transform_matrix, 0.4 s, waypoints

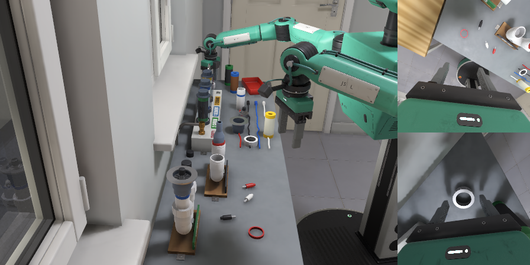R 514 -769 39, -1 -1 -100, -71 -70 1, 76. L 522 322 313, 0 0 -100, 11 -99 0, 70. Base. Camera 909 1187 828, -15 -86 -48, -99 17 1
right matrix: 0.699 -0.715 -0.007 0.514 -0.715 -0.699 -0.005 -0.769 -0.001 0.008 -1.000 0.039; gripper: 0.076
left matrix: 0.994 0.106 0.002 0.522 0.106 -0.994 -0.002 0.322 0.002 0.003 -1.000 0.313; gripper: 0.070
base: 0.000 0.000 0.000

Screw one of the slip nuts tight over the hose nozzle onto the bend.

right matrix: 0.700 -0.714 -0.005 0.514 -0.714 -0.700 -0.005 -0.769 0.000 0.007 -1.000 0.030
left matrix: 0.994 0.106 0.002 0.522 0.106 -0.994 -0.003 0.322 0.002 0.003 -1.000 0.313
